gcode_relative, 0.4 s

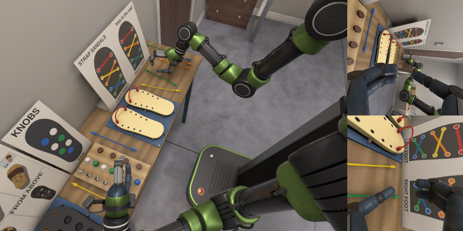R 619 -218 906, 72 49 -49, 53 8 85, 37, tips 0 -27 130, 12 27 130, -12 27 131. L 479 275 1050, 41 -87 -27, 5 -27 96, 27, tips 0 22 129, 12 -21 131, -12 -21 131. Base. Camera 303 363 1586, 16 -46 -87, -93 -37 3

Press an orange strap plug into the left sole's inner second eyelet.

T1 G91 G1 X-0.2 Y-43.0 Z-20.8 A-20.0 B8.3 C17.7 S37.1
T2 G91 G1 X0.0 Y0.0 Z0.0 A0.0 B0.0 C0.0 S26.9
